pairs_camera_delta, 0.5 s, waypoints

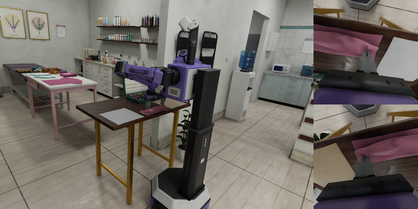R 51 -12 1744, -23 87 44, -71 17 -69, 2. L -79 20 1618, -22 87 44, -70 17 -69, 2. Base. Camera 579, 7 -95 -31

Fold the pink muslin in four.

R: position x=+15 y=+27 z=-9 rotation rx=+0.8 ry=-0.1 rz=+0.8 grip=-2 | L: position x=+15 y=+27 z=-9 rotation rx=+0.8 ry=-0.3 rz=+1.0 grip=+3 | base forward=+0 left=+0 turn_left=+0.0
